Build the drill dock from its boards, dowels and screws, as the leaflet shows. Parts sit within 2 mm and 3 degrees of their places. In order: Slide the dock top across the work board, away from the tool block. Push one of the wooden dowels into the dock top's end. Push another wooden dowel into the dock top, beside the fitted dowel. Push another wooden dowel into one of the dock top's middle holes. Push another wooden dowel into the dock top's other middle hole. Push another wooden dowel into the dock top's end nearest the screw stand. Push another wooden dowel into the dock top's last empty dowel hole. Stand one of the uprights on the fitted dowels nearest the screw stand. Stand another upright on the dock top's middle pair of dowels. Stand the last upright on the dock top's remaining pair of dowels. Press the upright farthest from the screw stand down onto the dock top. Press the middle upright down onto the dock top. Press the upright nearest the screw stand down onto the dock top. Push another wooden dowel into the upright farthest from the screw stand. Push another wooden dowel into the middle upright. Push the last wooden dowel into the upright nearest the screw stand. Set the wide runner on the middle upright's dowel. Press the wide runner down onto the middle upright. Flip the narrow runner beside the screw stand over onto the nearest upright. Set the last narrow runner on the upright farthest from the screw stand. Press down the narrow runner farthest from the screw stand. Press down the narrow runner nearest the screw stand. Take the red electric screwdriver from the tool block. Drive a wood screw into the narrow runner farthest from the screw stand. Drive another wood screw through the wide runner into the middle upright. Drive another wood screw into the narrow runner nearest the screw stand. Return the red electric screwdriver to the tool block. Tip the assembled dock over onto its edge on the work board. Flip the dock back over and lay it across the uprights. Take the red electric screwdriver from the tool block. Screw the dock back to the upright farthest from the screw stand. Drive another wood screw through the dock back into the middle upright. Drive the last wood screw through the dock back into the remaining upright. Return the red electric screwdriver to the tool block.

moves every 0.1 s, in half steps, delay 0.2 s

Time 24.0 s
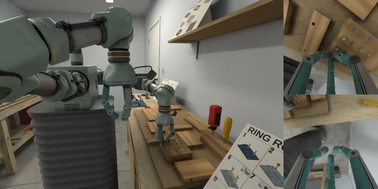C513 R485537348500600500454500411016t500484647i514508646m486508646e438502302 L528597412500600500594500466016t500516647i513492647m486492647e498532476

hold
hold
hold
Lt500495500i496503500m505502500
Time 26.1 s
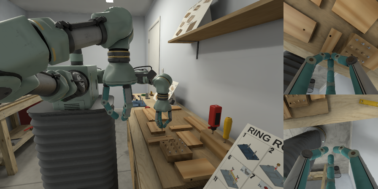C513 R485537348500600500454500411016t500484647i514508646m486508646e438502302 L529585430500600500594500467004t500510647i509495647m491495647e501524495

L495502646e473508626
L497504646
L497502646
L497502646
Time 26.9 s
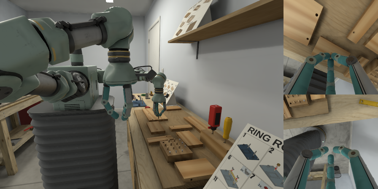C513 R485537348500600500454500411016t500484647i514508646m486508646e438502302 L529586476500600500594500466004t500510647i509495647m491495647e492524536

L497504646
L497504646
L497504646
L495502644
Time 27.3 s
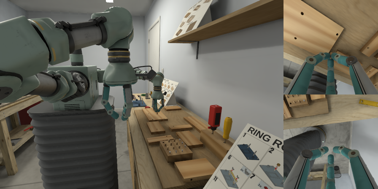C513 R485537348500600500454500411016t500484647i514508646m486508646e438502302 L530587500500600500594500466004t500510647i509495647m491495647e483523552

L497502644
L497502646
L497504646
L497502646
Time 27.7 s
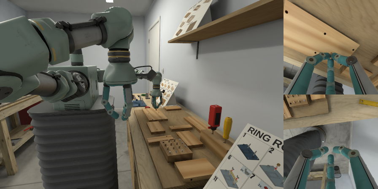C513 R485537348500600500454500411016t500484647i514508646m486508646e438502302 L530588523500600500594500466004t500510647i509495647m491495647e473523563

L497504644
L497504644
L497514626
L497530598500500498500
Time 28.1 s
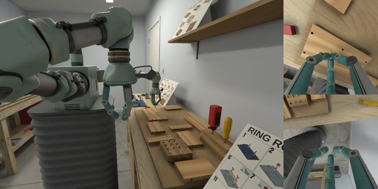C513 R485537348500600500454500411016t500484647i514508646m486508646e438502302 L531589546500600500594500466004t500510647i509495647m491495647e465522570

L497536562
L498528534
hold
hold
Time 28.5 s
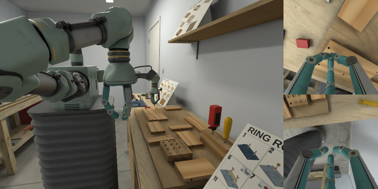C513 R485537348500600500454500411016t500484647i514508646m486508646e438502302 L531593564500600499594500466004t500510647i509495647m491495647e461524573

hold
hold
hold
hold
L498498496
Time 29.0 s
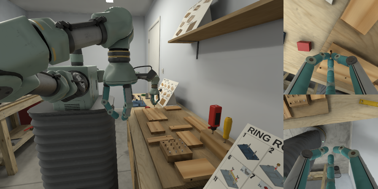C513 R485537348500600500454500411016t500484647i514508646m486508646e438502302 L531595565500600500594500466004t500510647i509495647m491495647e461525573

hold
hold
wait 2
L496506502
L496516506
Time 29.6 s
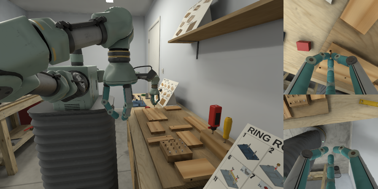C513 R485537348500600500454500411016t500484647i514508646m486508646e438502302 L531595565500600500594500466004t500510647i509495647m491495647e461525573

L496522506
L498522504
L498516500
L498510500
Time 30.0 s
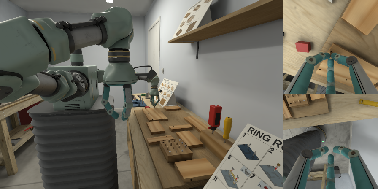C513 R485537348500600500454500411016t500484647i514508646m486508646e438502302 L531597566500600500594500466004t500510647i509495647m491495647e461526573

L494504504
L491504507
hold
hold
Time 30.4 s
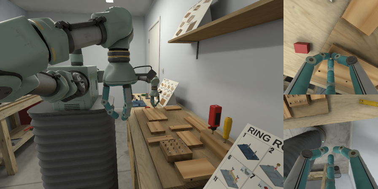C513 R485537348500600500454500411016t500484647i514508646m486508646e438502302 L531599566501600500594499466004t500511647i509495647m491495647e461527572

hold
hold
hold
Lt500496498i499501499
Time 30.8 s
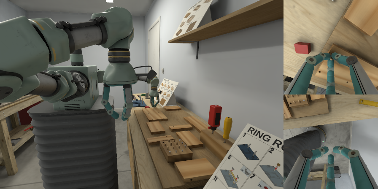C513 R485537348500600500454500411016t500484647i514508646m486508646e438502302 L530600566500600500594500466005t500511647i508495646m491495647e461528573

hold
Lt500497499i500501500m503502499
Lt500499500m501501500
Lt500501500i500499500m499500500
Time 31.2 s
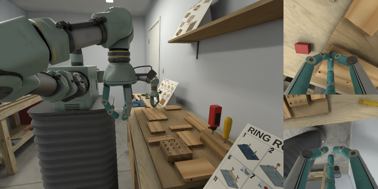C513 R485537348500600500454500411016t500484647i514508646m486508646e438502302 L530600566500600500594500466005t500511647i508495646m491494647e460528573

Lt500502500i501499500m498499500
Lt500504500i502498500m497499500
Lt500504500i504498500m496498500
Lm497499499
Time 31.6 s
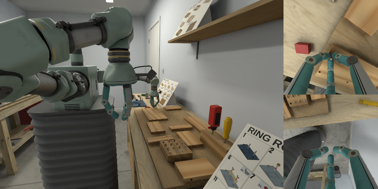C513 R485537348500600500454500411016t500484647i514508646m486508646e438502302 L530600566500600500594500466008t500513647i509494646m489493648e460528573

L498496500
L498494500t500500499
L498480500
L498464498i501500500
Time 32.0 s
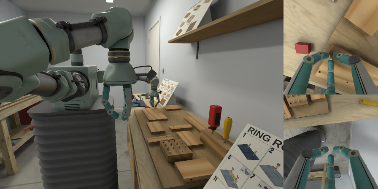C513 R485537348500600500454500411016t500484647i514508646m486508646e438502302 L530600566500600500594500466015t500516647i512493646m486492647e460528573

L498462498
hold
L496488500
hold
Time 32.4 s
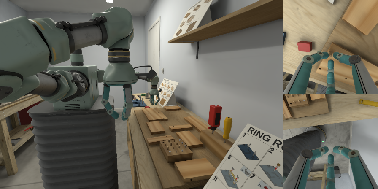C513 R485537348500600500454500411016t500484647i514508646m486508646e438502302 L530595566501600500594499466015t500516646i513493647m486492647e460525573

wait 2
Lt500496500i496502500m504502500
hold
Lt500496500i496502500m505503500
Lt500496500i495502500m505503500
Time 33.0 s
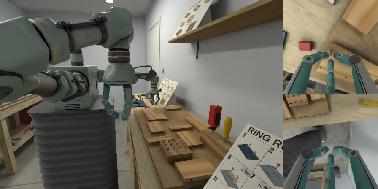C513 R485537348500600500454500411016t500484647i514508646m486508646e438502302 L530594566500600500594500466014t500515646i513493647m487492647e460525573

Lt500496500i495502500m505503500
Lt500496500i495503500m505503500
Lt500495500
Lt500496499i494504497m506503497
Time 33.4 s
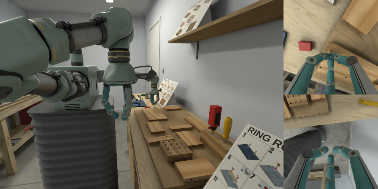C513 R485537348500600500454500411016t500484647i514508646m486508646e438502302 L530594566500600500594500466002t500509646i507495647m492496647e460525573

L498500500t500495498i493504496m507504496
L500508500i493504496m508504496
L500516500500500502500
L500522498
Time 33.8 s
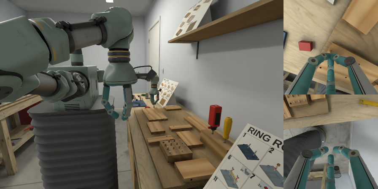C513 R485537348500600500454500411016t500484647i514508646m486508646e438502302 L530594566500600500594500466000t500508647i506496648m494496648e460525573

L498526498m507504496
L498528500
L498530500t500493497i491505495m509506495
L498526502t500494497
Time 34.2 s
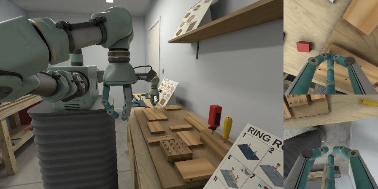C513 R485537348500600500454500411016t500484647i514508646m486508646e438502302 L530597566500600500594500466000t500507647i506497647m495496648e461526573

L498522502500500500500
hold
hold
hold
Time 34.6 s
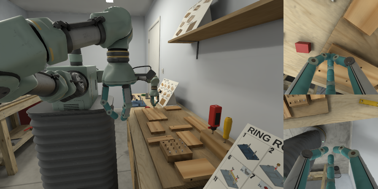C513 R485537348501600500454500411016t500484647i514508646m486508646e438502302 L530599566500600500594500467000t500506647i506497647m495497647e461527572

L498496502t500497499i495503498m505503498
L498474498t500500501i499500500m501500500
L499456486t500502500i501499500m498499500
L498444466t500504499i503498499m496498499
L497450428t500509499i507495499m492496499
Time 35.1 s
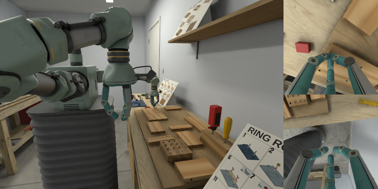C513 R485537348500600500454500411016t500484647i514508646m486508646e438502302 L530598566500600500594500467000t500507647i506497648m495497647e461527572

L500466394
L503482370t500505500
L506490362i502499500
L506494358
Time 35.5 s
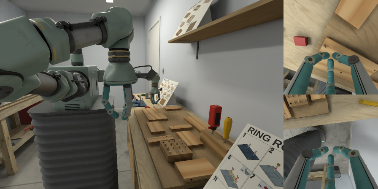C513 R485537348501600500454500411016t500484647i514508646m486508646e438502302 L530591557500600500594500467012t500515647i512493647m489493646e462523572

L504494358
L504494360
L504492360
L504492360
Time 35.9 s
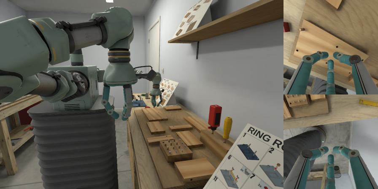C513 R486537348500600500454500411016t500484647i514508646m486508646e438502302 L532590534500600500594500467016t500516647i514492647m487492646e469523567

L504494358
L504494360
L504494360
L504494360
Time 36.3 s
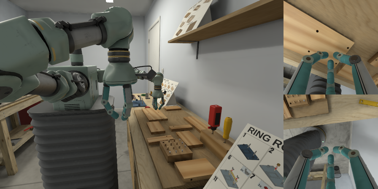C513 R485537348500600500454500411016t500484647i514508646m486508646e438502302 L532589512500600500594500467016t500516647i514492647m487492647e479523557

L504494360e559512406
L504494360e558512398
L504492360e554514392
L504492360e550508385
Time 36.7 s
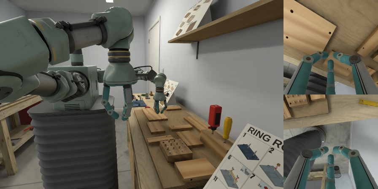C513 R485537348500600500454500411016t500484647i514508646m486508646e438502302 L533588489500600500594500467016t500516647i514492647m487492647e488524543

L504492360
L504494362
L504492362
L504492362
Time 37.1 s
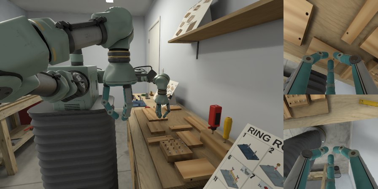C513 R485537348500600500454500411016t500484647i514508646m486508646e438502302 L534588466499600500594500467016t500516647i514492647m487492647e496525526

L504492360
L504492360
L504492362
L504494366
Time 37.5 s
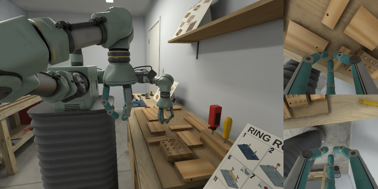C513 R485537348500600500454500411016t500484647i514508646m486508646e438502302 L535587444499600500594501467016t500516647i514492647m487492647e501525505

L503500376
L501520404
L499538436
L498536468
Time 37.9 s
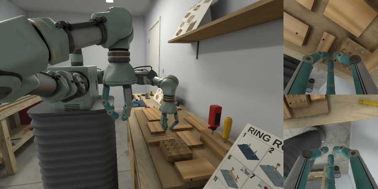C513 R485537348500600500454500411016t500484647i514508646m486508646e438502302 L536586421499600500594501467016t500516647i514492647m487492647e500524482

L497522488
hold
hold
hold
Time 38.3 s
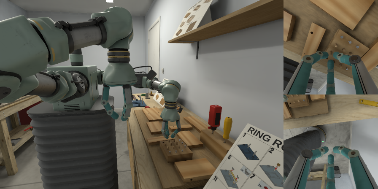C513 R485537348500600500454500411016t500484647i514508646m486508646e438502302 L536592413499600500594500467016t500516647i514492647m487492647e497528472

hold
hold
hold
L498496504
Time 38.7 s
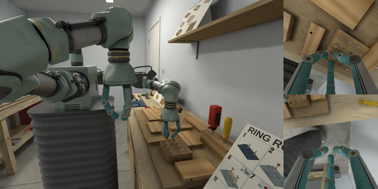C513 R485537348500600500454500411016t500484647i514508646m486508646e438502302 L536592413500600500594500467016t500516647i514492647m487492647e497528472

L496496506
hold
hold
hold
L498508502
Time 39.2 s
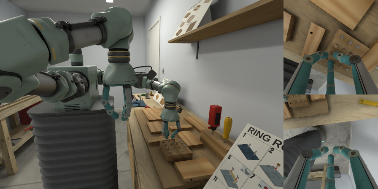C513 R485537348500600500454500411016t500484647i514508646m486508646e438502302 L536592413500600500594500466016t500516647i514492647m487492647e498528473

L500520500
L500528500
L498528500
L496518502
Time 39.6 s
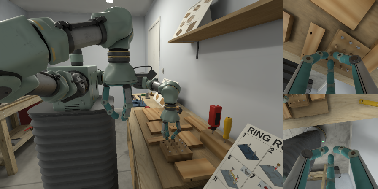C513 R485537348500600500454500411016t500484647i514508646m486508646e438502302 L536594413500600500594500467016t500516647i514492647m487492647e497529473

L496508502
hold
hold
hold
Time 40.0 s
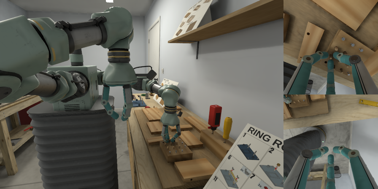C513 R485537348500600500454500411016t500484647i514508646m486508646e438502302 L536597413500600500594500466016t500516647i514492647m487492647e497531472

Lt500495500i496502500m504503500
hold
Lt500495500i495502500m504503500
Lt500495500i495503500m505503500
Lt500495500i495503500m505502500
Lt500499499i498502498m503501498
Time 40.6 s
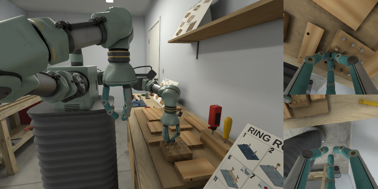C513 R485537348500600500454500411016t500484647i514508646m486508646e438502302 L536597413500600500594500467007t500511647i510494647m490494647e497531472

Lt500499498i497502497m503502497
hold
L498490502t500498499
L498474502i497501499m502501499
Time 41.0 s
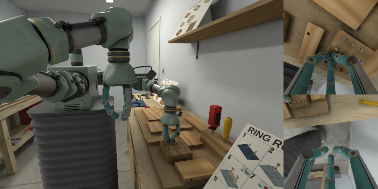C513 R485537348500600500454500411016t500484647i514508646m486508646e438502302 L536597413500600500594500467005t500510647i509495647m491495647e497531472

L496452504
L496432506
L492430525e508462525
L486444559e515472567
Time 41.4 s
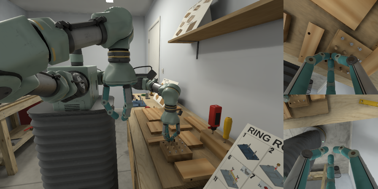C513 R485537348500600500454500411016t500484647i514508646m486508646e438502302 L536595413500600500594500467005t500510647i509495647m491495646e497529472

L479466597e520486608
L473484624e516496634
L470494636e508504643
L468500640e497510644
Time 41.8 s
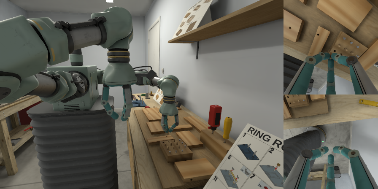C513 R485537347500600500454500411016t500484647i514508646m486508646e438502302 L535585419500600500594500467005t500510647i509495647m491495646e500524482

L468502642
L468502642
L468504642
L468504642
